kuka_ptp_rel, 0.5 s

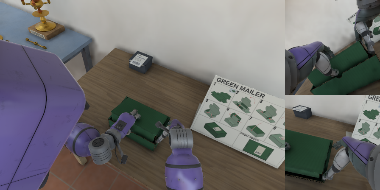R joints 77 33 -38 100 47 -79 47, 587 -100 83, -10 35 -93, 100 3 -10, 96, tips 17 -14 122, 23 106 124, 6 106 125, -10 40 66. L joints 73 21 -69 125 -26 -103 69, 518 26 114, 57 10 -81, -80 -13 -58, 46, tips 15 -16 125, 24 -77 125, 6 -77 125, -10 -40 67. Torso joints 353. Base. Camera 210 -216 788, 53 36 -77, 62 -78 6

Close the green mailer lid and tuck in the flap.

R: GRIP(89.6)
L: GRIP(31.7)
L: SET_thumb({thumb_x -0.2, thumb_y -1.7, thumb_z -0.2})
L: SET_middle({middle_x 1.0, middle_y -0.6, middle_z 0.0})
